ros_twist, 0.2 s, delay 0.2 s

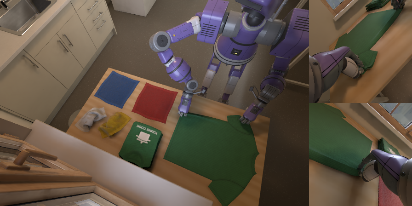R 455 -170 835, 1 0 -100, 100 0 1, 0, tips 14 49 119, 22 57 125, 2 54 124, -12 51 122. L 358 176 835, 0 0 -100, -97 26 0, 0, tips 16 -47 121, 22 -57 125, 6 -56 125, -12 -51 122. Base. Camera 869 -120 1816, -37 -24 -90, -40 91 -8

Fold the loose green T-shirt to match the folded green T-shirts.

right_twist: {linear: {x: 0.012, y: 0.004, z: 0.061}, angular: {x: 0.01, y: 0.21, z: 0.02}}
right_gripper: {position: 0.000}
right_thumb: {thumb_x: 0.000, thumb_y: 0.000, thumb_z: 0.000}
right_index: {index_x: 0.000, index_y: 0.000, index_z: 0.000}
right_middle: {middle_x: 0.002, middle_y: -0.005, middle_z: 0.000}
right_ring: {ring_x: 0.000, ring_y: -0.007, ring_z: 0.000}
left_twist: {linear: {x: 0.025, y: 0.004, z: 0.126}, angular: {x: 0.03, y: 0.16, z: 0.13}}
left_gripper: {position: 0.000}
left_thumb: {thumb_x: 0.000, thumb_y: 0.000, thumb_z: 0.000}
left_index: {index_x: 0.000, index_y: 0.000, index_z: 0.000}
left_middle: {middle_x: 0.000, middle_y: 0.000, middle_z: 0.000}
left_ring: {ring_x: 0.000, ring_y: 0.000, ring_z: 0.000}
cmd_vel: {linear: {x: 0.000, y: 0.000}, angular: {z: 0.00}}
